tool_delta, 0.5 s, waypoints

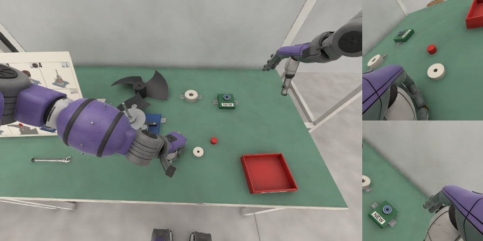R 301 327 391, 0 100 0, -15 0 99, 96, tips 15 -12 123, 21 106 124, 4 106 125, -13 107 122. L -14 538 219, 1 100 -8, -60 -5 -80, 0, tips 18 -34 106, 19 -54 108, 7 -44 68, -10 -41 60. Base. Head 4 55. Camera 536, 0 82 57, 100 0 0

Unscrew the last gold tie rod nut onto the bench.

R500500500t500500500i500500500m500500500r500500500 L500500501500500500505t500503500i499494500m500500503r500501503 B500500500
